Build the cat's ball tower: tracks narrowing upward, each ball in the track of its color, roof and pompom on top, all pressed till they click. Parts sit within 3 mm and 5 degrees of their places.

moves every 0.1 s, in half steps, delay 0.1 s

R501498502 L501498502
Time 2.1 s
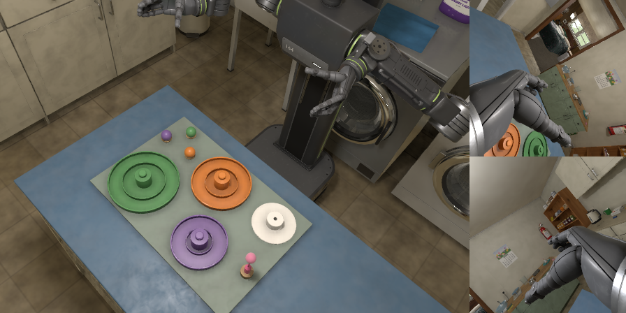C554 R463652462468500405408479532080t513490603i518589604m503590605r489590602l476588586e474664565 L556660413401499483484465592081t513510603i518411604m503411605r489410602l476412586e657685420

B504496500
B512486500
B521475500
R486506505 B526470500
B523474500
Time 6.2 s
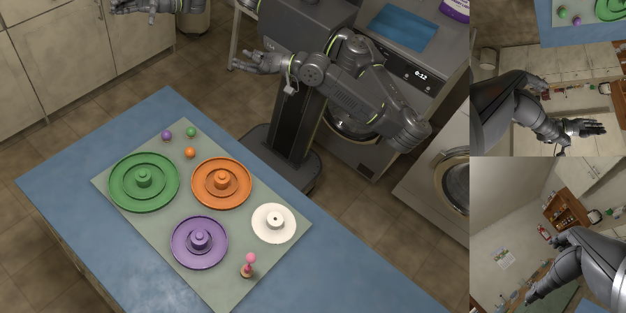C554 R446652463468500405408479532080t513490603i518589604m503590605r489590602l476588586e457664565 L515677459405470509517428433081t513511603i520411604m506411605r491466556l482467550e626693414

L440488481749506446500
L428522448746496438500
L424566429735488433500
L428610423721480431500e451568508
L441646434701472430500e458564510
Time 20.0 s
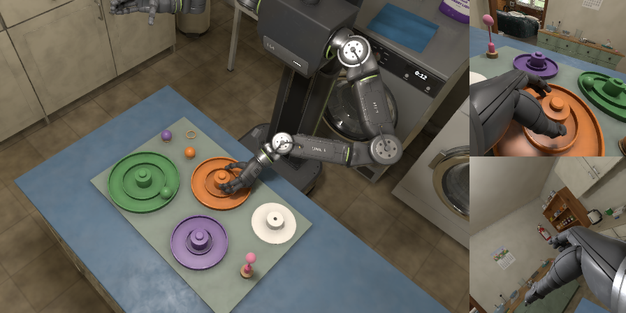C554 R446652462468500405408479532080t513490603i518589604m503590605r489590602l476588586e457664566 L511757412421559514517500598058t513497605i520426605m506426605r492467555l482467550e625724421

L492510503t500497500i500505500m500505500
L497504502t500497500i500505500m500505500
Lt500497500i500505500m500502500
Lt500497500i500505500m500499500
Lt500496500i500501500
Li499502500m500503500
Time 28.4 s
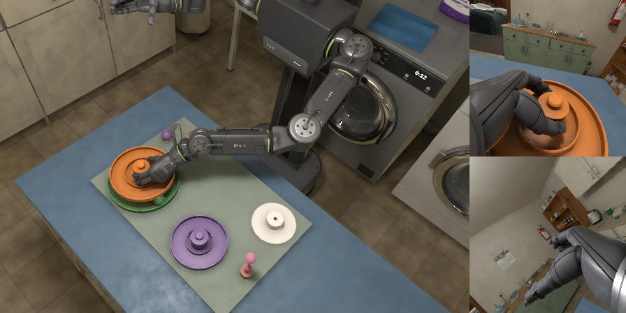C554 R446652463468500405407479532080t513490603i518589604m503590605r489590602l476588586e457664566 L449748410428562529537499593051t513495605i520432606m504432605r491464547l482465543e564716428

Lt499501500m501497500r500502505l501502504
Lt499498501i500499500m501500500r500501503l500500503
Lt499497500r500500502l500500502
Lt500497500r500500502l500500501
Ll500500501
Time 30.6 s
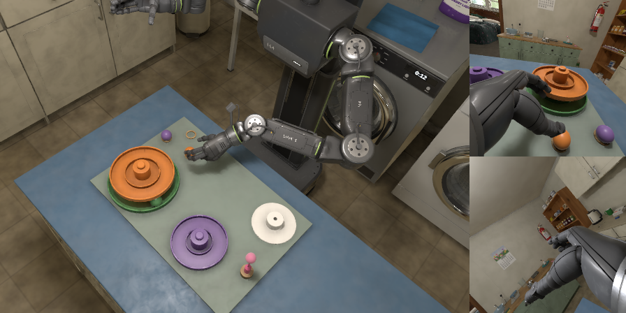C554 R446652463468500405407479532080t513490603i518589604m503590605r489590602l476588586e457664566 L487745431429562533548508588054t513494604i520427606m505428605r492466555l482467550e602721417

L522530517t500490500i500504500m500505499r500500499l500500499
L511514509500502500500t500499500i500502500m500501500r500500501l500499500
L505504504t500493500i500504500m500504500r500500499l500500499
Lt500504500i500500499m500498500r500500501l500500501
hold
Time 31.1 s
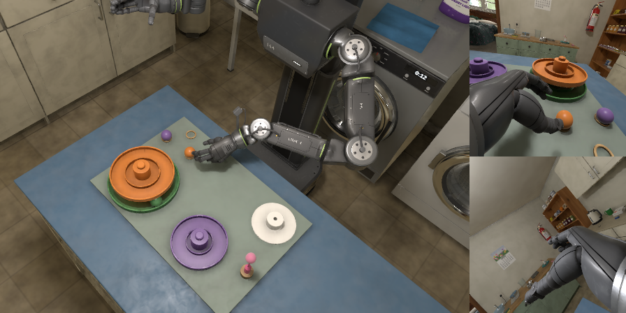C554 R446652463468500405408479532080t513490603i518589604m503590605r489590602l476588586e457664566 L491750433429562534550510586044t513487605i520430606m505432605r492466555l482467550e607725419

Li500499500
L497504502
L492512506
L481524511l500500499
L472538515
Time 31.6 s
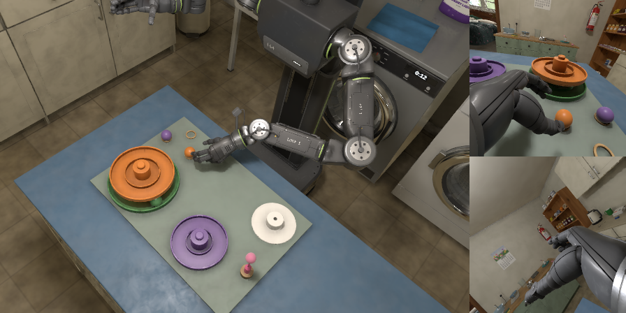C554 R446652463468500405408479532080t513490603i518589604m503590605r489590602l476588586e457664566 L490752434429562534550509586050t512492605i520430605m505429605r492466556l482467551e606726419

L467542519
L468542518
L474532516t500495500i500505500m500505500
L481524511
L489516508i500505500m500505500
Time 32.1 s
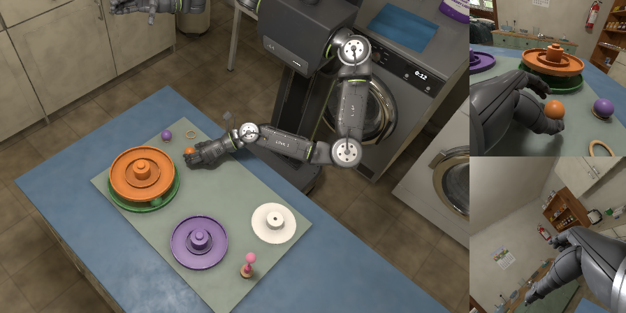C554 R446652463468500405408479532080t513490603i518589604m503590605r489590602l476588586e457664566 L483760437429562534550509586045t513490605i520432605m505432605r492466556l482467550e599732423

Lt500496500i500505500m500505500
Lt500496500i500505500m500505500
Lt500496500i500505500m500505500
Lt500496500i500505500m500505500
Lt500501500i500505500m501500500
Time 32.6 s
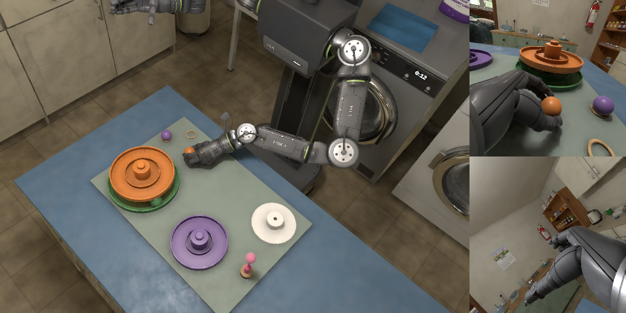C554 R446652463468500405408479532080t513490603i518589604m503590605r489590602l476588586e457664566 L482762438429562534550509586033t513485605i520440605m505439605r492466556l482467550e598734424

L503488500t500497500i500501500m500501500e497488492
L502472499t501490498i499503499m500503499r500500498
L497444490500498500500t501486497i499504498m500505498l501500498
L491414477501496502500t501488498r500500497
L479402453501494502500i500507499m500507498l501499498e480442475
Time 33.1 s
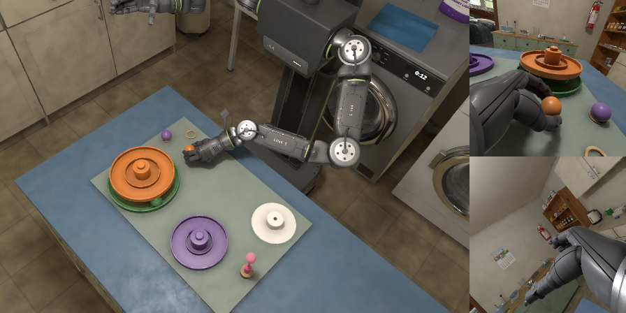C554 R446652463468500405408479532080t513490603i518589604m503590605r489590602l476588586e457664566 L482756437429562534549509587030t513483604i520441605m505439605r492466554l482467549e597731422

L464408430500494503500r500500498l501500498e473436475
L454434408500494503500i499506499r500500498l500500498e464440481
L448462392500494503500
L450486388501494502500t501486498i499506499r500500498l500500498
L453502396501494502500t501485497r500500498
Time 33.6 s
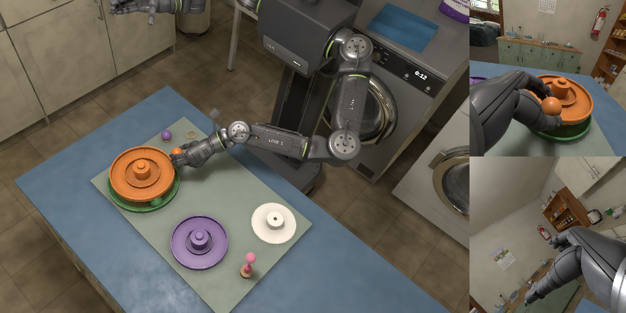C554 R446652463467500405408479532080t513490603i518589604m503590605r489590602l476588586e457664566 L473741419427560531545510589030t513484605i520442605m505441605r492467551l482467546e592719418

L464510418t501483496i499507498m500507498r500500498l500499498
L475514444i499508498r500499498
L487514468498498501500
Lr500499499l500499499
hold
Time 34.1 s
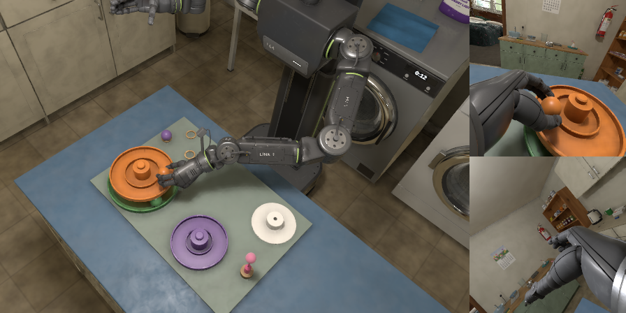C554 R446652463468500405408479532080t513490603i518589604m503590605r489590602l476588586e457664566 L466743404426560530544509590029t513483605i520441605m506440605r492466548l482466544e584716418

hold
Lt501484496r500499499
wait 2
L503508500
L503518500
L501524502
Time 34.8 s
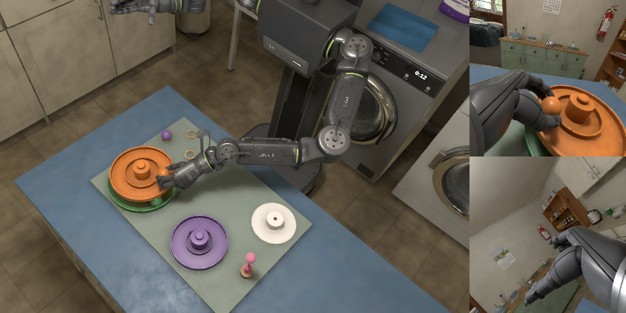C554 R446652463468500405408479532080t513490603i518589604m503590605r489590602l476588586e457664566 L466744404425560529543510590030t513483604i520441605m506440605r492465547l482465543e584716419

L501524502
L501522502
L503518500
hold
hold
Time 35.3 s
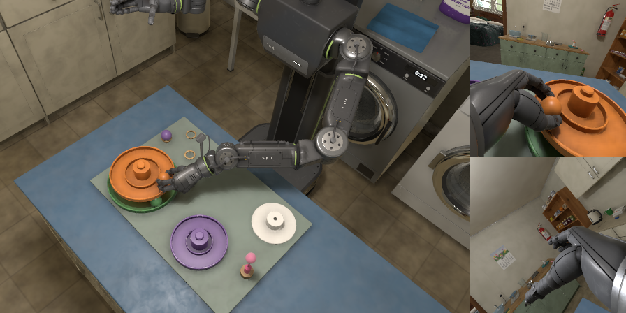C554 R446652463468500405407479532080t513490603i518589604m503590605r489590602l476588586e457664566 L466749404425560529543510590030t513483604i520441605m506440605r492465547l482465543e583720420

hold
Lt500488498i499506499m500506499
Lt500496500i500502500m500502500
Lt500501500i500499500m500499500
Lt500501500i500499500
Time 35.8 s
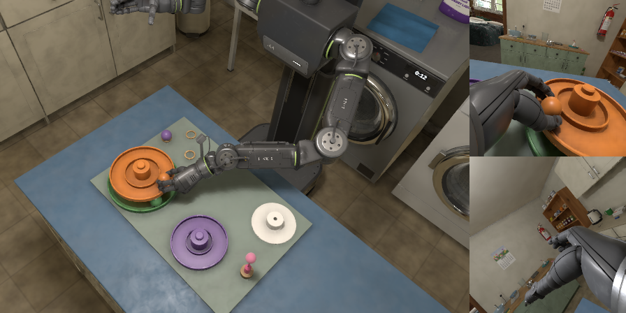C554 R446652463468500405408479532080t513490603i518589604m503590605r489590602l476588586e457664566 L466750404425560529543510590031t513484605i520441606m506440606r492465547l482465543e583720420

Lt500501500i500498500m500498500
Lt500502500i500498500m500498500
Lt500505500i500494500m500495500r500500501l500500501
Lt500504500r500502503l500501503
Lt500502500r500501505
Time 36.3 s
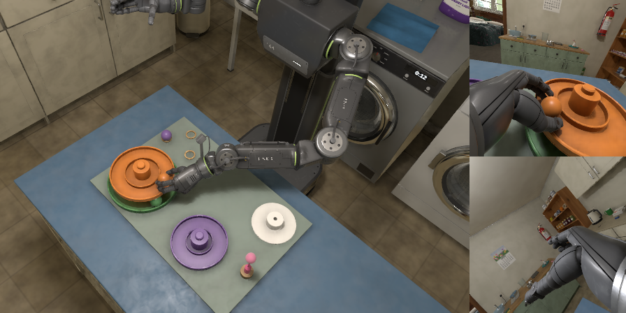C554 R446652463468500405407479532080t513490603i518589604m503590605r489590602l476588586e457664566 L466750404425560529543510590040t513488605i520436606m506435606r492465548l482465543e583720420

Ll500501504
Lt500499500r500500502
Lr500500502l500500502
Lr500501502l501501502
Lr500500503l501501502
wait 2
L507484500t500502500i499498500m500498500e503484493
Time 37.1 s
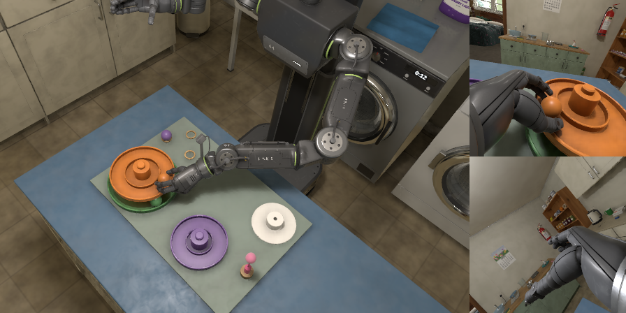C554 R446652463468500405408479532080t513490603i518589604m503590605r489590602l476588586e457664566 L466750404425560529543510590042t513488605i520434606m506433606r492466555l482467550e583720420

L515468494
L536454472503492500500
L558456447504484499500
L576470424506476501500
L584484411506472501500e563490485
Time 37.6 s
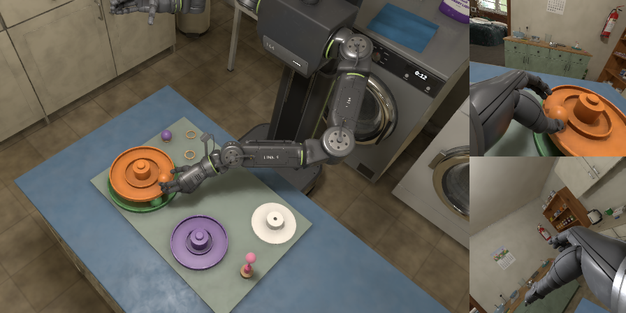C554 R446652463468500405407479532080t513490603i518589604m503590605r489590602l476588586e457664566 L471744400424559527539509591045t513490605i519432606m506432606r492466556l482467550e588716417

L587496406507470500500
L588500403507468500500t500503500i500497500m500497500
L587506406507468500500t500508500i500492500m500492500
L586512407507468500500t500509500i500490500m500491500
L579518414506470501500e536500499
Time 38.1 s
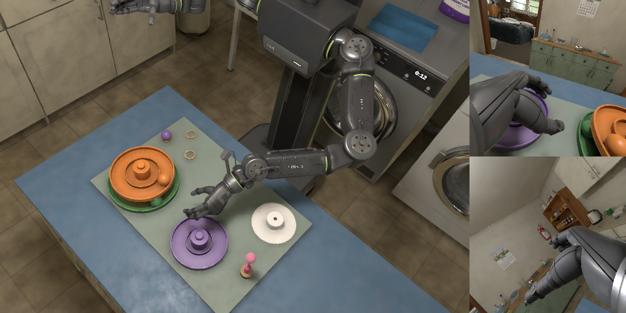C554 R446652463468500405407479532080t513490603i518589604m503590605r489590602l476588586e457664566 L489742379420558512518504598052t512493605i520428606m506428606r492466556l482467550e602715415

L570520426504474499500
L552520446503480500500
L535514463502488499500
L517508483
hold
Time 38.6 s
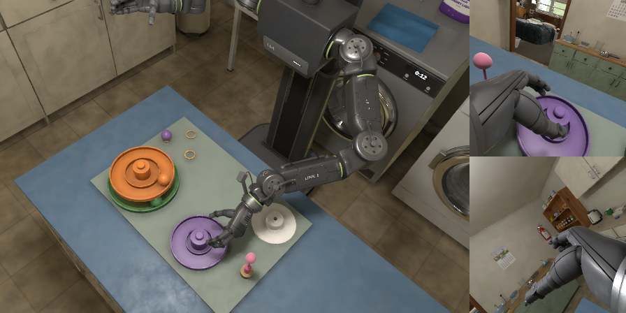C554 R446652462468500405408479532080t513490603i518589604m503590605r489590602l476588586e457664566 L503746363418558500500500600065t512499605i520421606m506422606r492466556l482467550e608716415

L503500500500498500500
L501498502
hold
L500498503
L493506505
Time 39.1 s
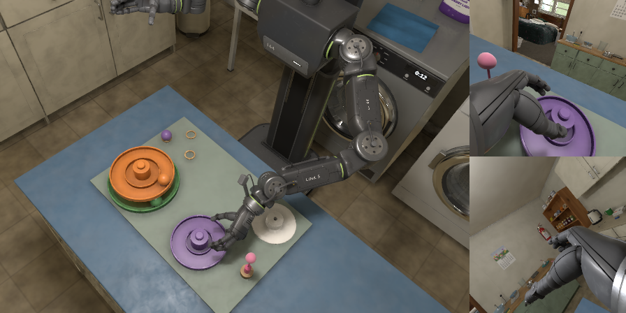C554 R446652462468500405408479532080t513490603i518589604m503590605r489590602l476588586e457664566 L504747362419558499499500600065t512499605i520421606m506422606r492466556l482467550e608716415

L485518503
L475532503
L468542503t500499500i500501500m500502500
L468544503t500496500i500504500m500505500
L471540504
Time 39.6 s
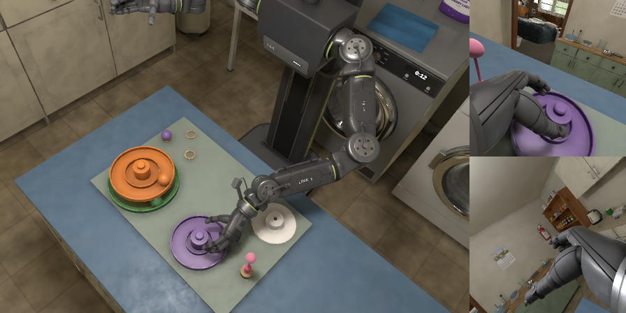C554 R446652462468500405408479532080t513490603i518589604m503590605r489590602l476588586e457664566 L499753362419558499499500600064t512499605i519422606m506423606r492466556l482467550e604719416

L480528502t500497500i500504500m500505500
L485520503t500497500i500504500m500505500
L491510501t500497500m500505500
Lt500497500i500504500m500505500
Lt500497500i500504500m499500500
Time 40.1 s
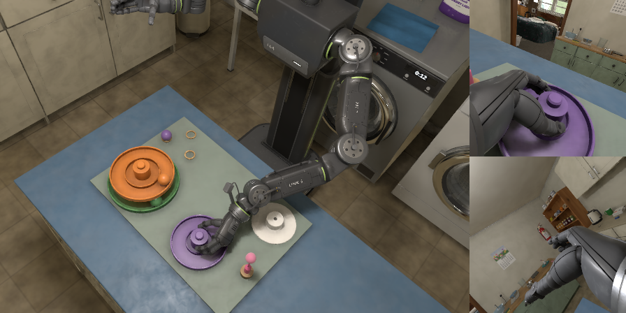C554 R446652463468500405408479532080t513490603i518589604m503590605r489590602l476588586e457664566 L495759362419558499499500600052t513494605i519428606m506431606r492466556l482467550e598722418

Lt500496500i500504500
Li500504500
Lt500501500i500505500
Lt500499500i501500500m500501500
Lt501490499i500504499m500506499r500500499l500500499
Lt501479497i499508499m500510498r500500497l500500498
Lt502475495i499511498m500511497
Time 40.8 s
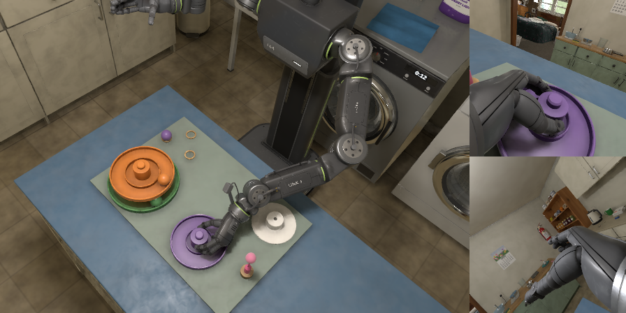C554 R446652463468500405408479532080t513490603i518589604m503590605r489590602l476588586e457664566 L494759362419558499499500600045t513490605i520433605m505432605r492466555l482467549e598722418

Li499511498r500500498l501500498
L502496503t502475495i499514498m500513497r500500498l501500498
L502482503500502500500r499500498
L499460506500506500500r499500498l500500498
L488430514500510500500e501456484
L477406526500514500500r500500498l500500498e496444481
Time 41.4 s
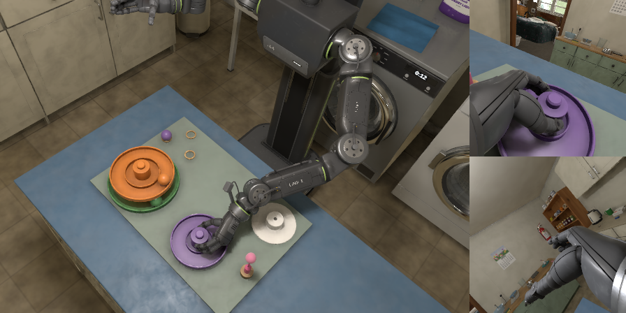C554 R446652462468500405408479532080t513490603i518589604m503590605r489590602l476588586e457664566 L494756363419558500500500600043t512489605i520434605m505433605r492466551l483467546e598721417

L463392541500516500500e491442484
L452392554500518500500e479446488
L439404566500520500500r500499498l500499499
L430422577500520500500
L421448586500520500500
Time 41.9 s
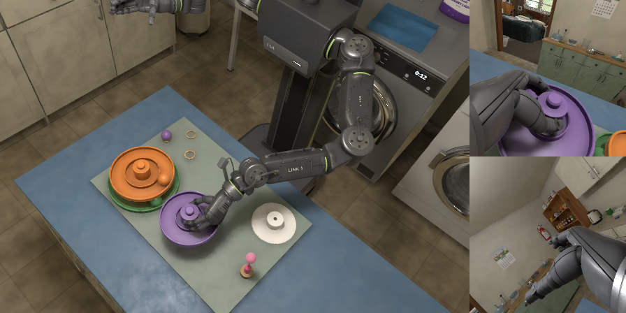C554 R446652462468500405408479532080t513490603i518589604m503590605r489590602l476588586e457664566 L486735371419558510512500599043t512489605i520434605m505433605r492466549l482467544e596710414

L415468590500520500500e435488512
L411484593501522502500e428492517
L411492595501522502500e425496522
L411496595498520501500e422500529
L414498596498516501500e420502532
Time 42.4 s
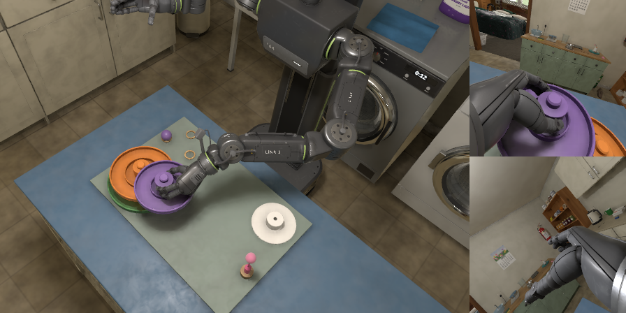C554 R446652463467500405408479532080t513490603i518589604m503590605r489590602l476588586e457664566 L467728391422558522527499596043t512489605i520434605m505433605r492466548l482466543e582707417

L423504585500512500500e427502535
L436508572500510500500e436506534
L456512551e454508528
L473514534e468508520
L488510518
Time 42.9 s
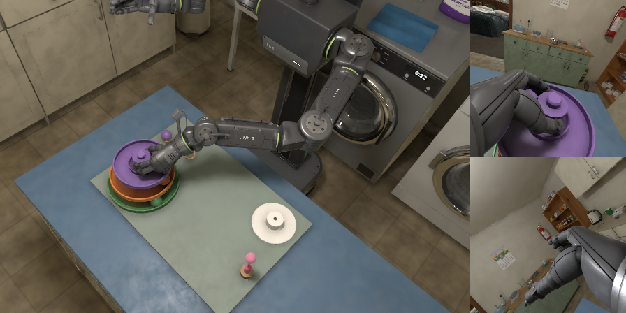C554 R446652463467500405408479532080t513490603i518589604m503590605r489590602l476588586e457664566 L450730408424558530537500593043t512489605i520434605m505433605r492466548l482466543e568708423

hold
hold
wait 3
Lt503475494r500499499l500499499
L504496499
hold
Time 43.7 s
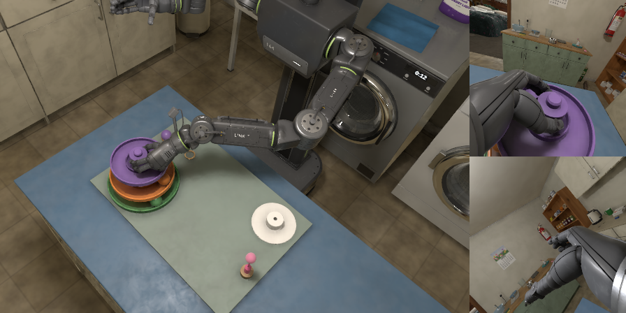C554 R446652463468500405407479532080t513490603i518589604m503590605r489590602l476588586e457664566 L448731410424558530537500593043t512489605i520434605m505433605r492465547l482466543e566708425

hold
hold
L504506502
L503514505
L503522505
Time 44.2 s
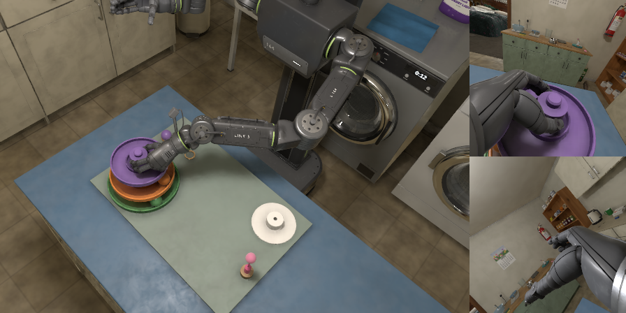C554 R446652463468500405407479532080t513490603i518589604m503590605r489590602l476588586e457664566 L449732410424558530537500593043t513489604i520434605m505433605r492465547l482465543e566708425

L502522503
L503520500
L503518500
hold
L504504502499500498500
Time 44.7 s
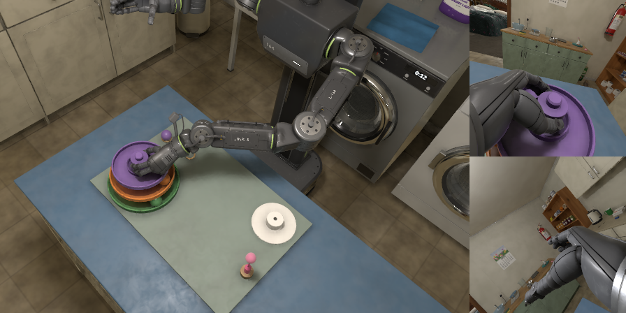C554 R446652463468500405407479532080t513490603i518589604m503590605r489590602l476588586e457664566 L449736410424558530537500593043t513489604i520434605m505433605r492465547l482465543e566711425

L503504500
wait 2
Lt502470493i498516497m500515497r500499500
L503504500t503458485i497522494m499521493
L501510502t503457484i497523494
L500518503t504455482i497525493m499523492
L500524503i498525493
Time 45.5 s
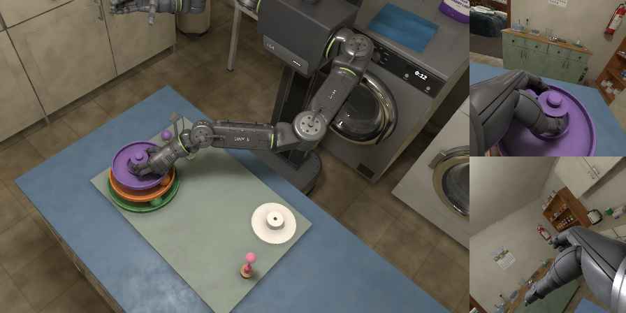C554 R446652463468500405408479532080t513490603i518589604m503590605r489590602l476588586e457664566 L449737410425559529537501593042t514489604i520434605m505434605r492464547l482465543e566711426

L500530503
hold
L497526502
hold
hold
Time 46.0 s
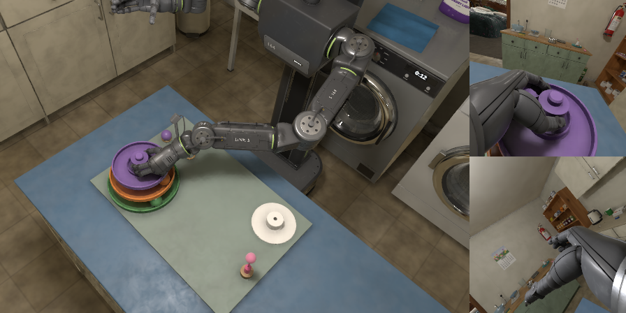C554 R447651463468499405408479532080t513490603i518589604m503590605r489590602l476588586e457664565 L449738410424558529537502593042t517488604i522434605m507434605r492464547l482465543e566712426

L497516502
L498510501
L498500501
L501492502
L501488502
L501486502
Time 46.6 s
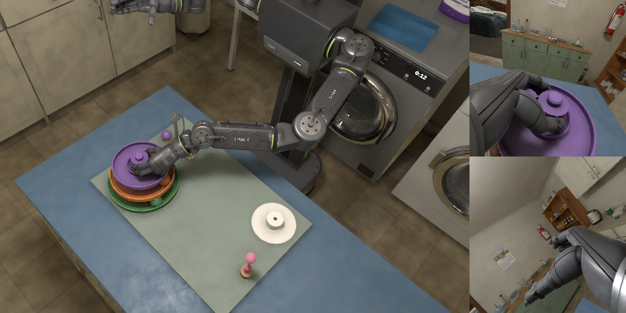C554 R446652463468500405408479532080t513490603i518589604m503590605r489590602l476588586e457664565 L449737410425559530537501593042t515489604i521434605m506434605r492464547l482465543e566712426

hold
L504488502
hold
hold
Lt507455482m499524492
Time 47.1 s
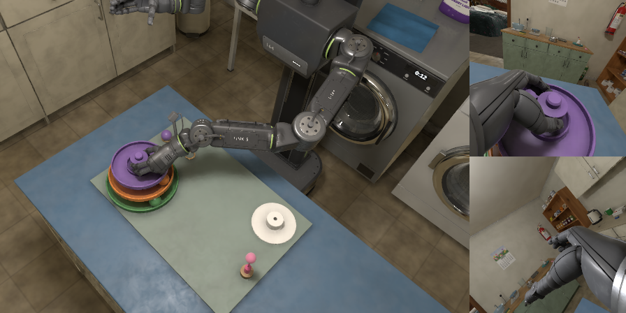C554 R446652463468500405407479532080t513490603i518589604m503590605r489590602l476588586e457664566 L448736410425559529537500593042t512489604i520435605m505434605r492464547l482465543e566711425

hold
hold
hold
hold
hold
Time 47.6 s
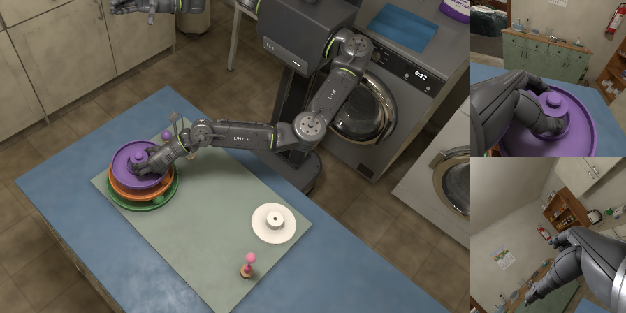C554 R446652463468500405407479532080t513490603i518589604m503590605r489590602l476588586e457664566 L449736410425559529537500593042t514489604i520435605m504434605r492464547l482465543e566711425

hold
hold
hold
hold
hold
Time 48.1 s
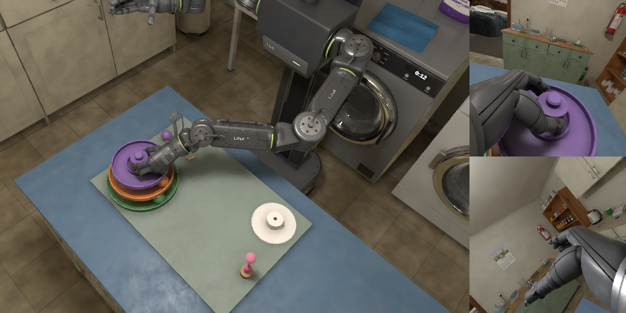C554 R446652463468500405407479532080t513490603i518589604m503590605r489590602l476588586e457664566 L449736410425559529537500593042t514489604i520435605m504434605r492464547l482465543e566711425

hold
hold
hold
hold
hold
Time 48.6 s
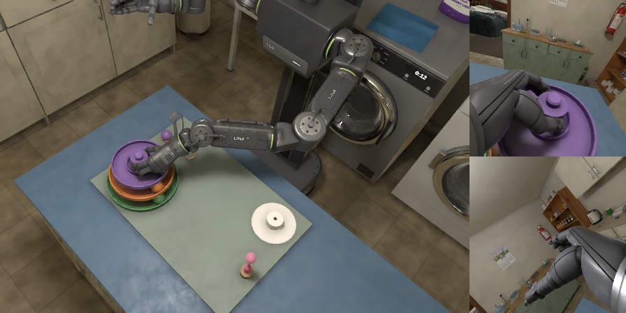C554 R446652463468500405407479532080t513490603i518589604m503590605r489590602l476588586e457664566 L449736410425559529537500593042t514489604i520435605m504434605r492464547l482465543e566711425

hold
hold
hold
hold
hold
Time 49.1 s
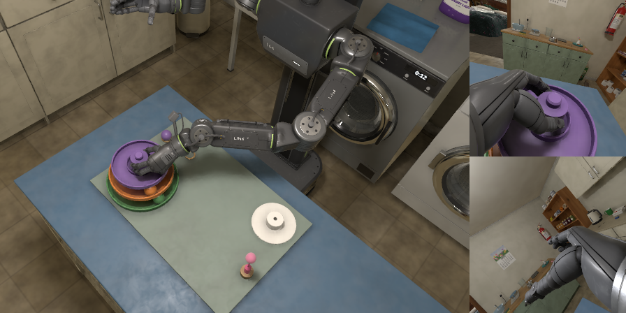C554 R446652463468500405407479532080t513490603i518589604m503590605r489590602l476588586e457664566 L449736410425559529537500593042t514489605i520435605m504434605r492464547l482465543e566711425

hold
hold
hold
L504500502
L504504502t504464489i498519496m501518494
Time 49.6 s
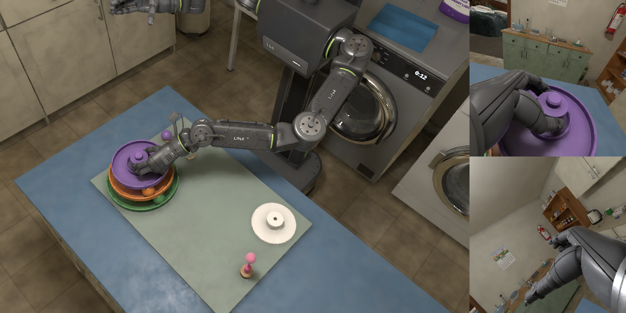C554 R446652463468500405407479532080t513490603i518589604m503590605r489590602l476588586e457664566 L449736410425559529537500593042t514489605i520435605m504434605r492464547l482465543e566711425

Lt501487499i499506500m500506499
L504502499t500501500i500499500m499500500
Li500498500m499499500
Lt501500500i500498500m500498500
Lt501500500i500497500m500497500
